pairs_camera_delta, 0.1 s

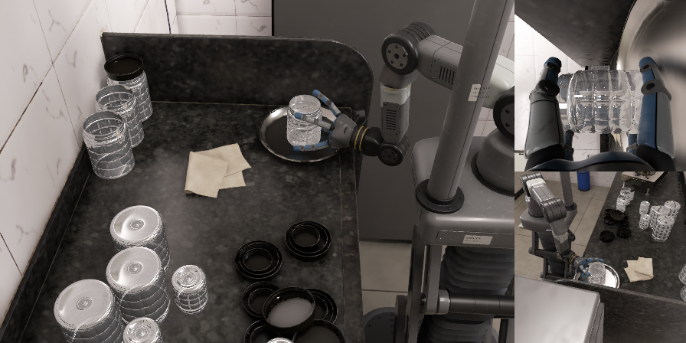R 127 -128 1464, -87 -32 37, -33 94 4, 126, tips 0 -73 123, 73 0 123, 0 74 123, -72 0 123. Camera 990, -2 -72 -69

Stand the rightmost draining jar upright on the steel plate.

position x=+17 y=+0 z=-13 rotation rx=-0.1 ry=-0.1 rz=-0.2 thumb thumb_x=+0 thumb_y=+0 thumb_z=+0 index index_x=+0 index_y=+0 index_z=+0 middle middle_x=+0 middle_y=-1 middle_z=+0 ring ring_x=+0 ring_y=+0 ring_z=+0
